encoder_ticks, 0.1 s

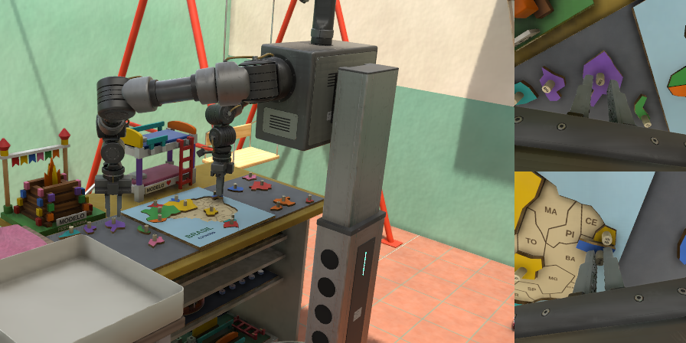R joints 74 5 -110 87 -68 -15 -36, 452 -49 48, 0 0 -100, 46 -89 1, 11. L joints 78 39 -113 79 -58 -4 91, 534 364 54, 0 0 -100, -64 -77 0, 21. Torso joints 814. Base. Camera -889 1477 798, 58 -75 -31, -78 -63 7
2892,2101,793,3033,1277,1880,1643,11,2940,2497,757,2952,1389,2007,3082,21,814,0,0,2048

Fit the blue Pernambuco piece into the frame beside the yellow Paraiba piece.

2892,2100,793,3033,1277,1880,1644,0,2934,2494,757,2944,1393,2007,3078,21,814,0,0,2048
